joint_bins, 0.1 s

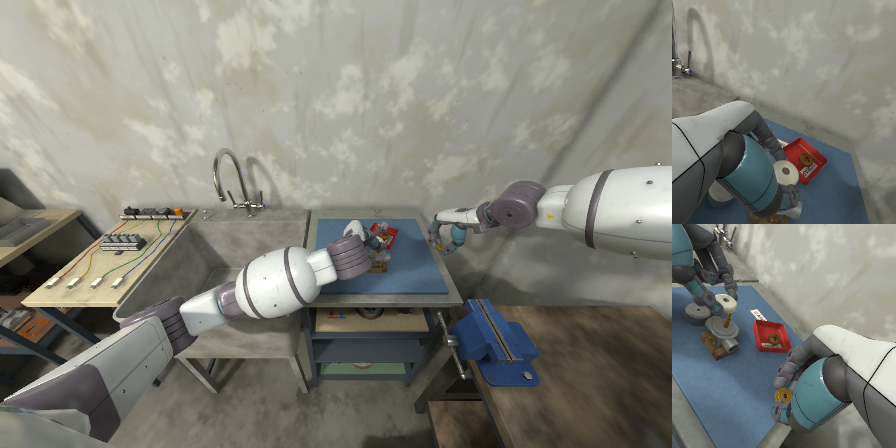R joints 123 50 -125 103 -96 30 -160, 734 -189 159, 0 0 -100, 79 61 0, 17, tips 22 40 153, 34 76 154, 9 79 155. L joints 54 33 -55 120 2 -80 122, 713 16 157, 51 -56 -66, -73 -68 0, 21, tips 23 -30 153, 22 -88 155, 9 -56 79. Torso joints 527. Camera 163 19 655, 76 18 -62, 23 -97 0

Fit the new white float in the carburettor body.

128 128 128 128 128 128 128 4 128 128 128 128 128 128 128 128 128 128 127 128 125 127 130 128 14 128 128 128 128 128 128 128 128 129 128
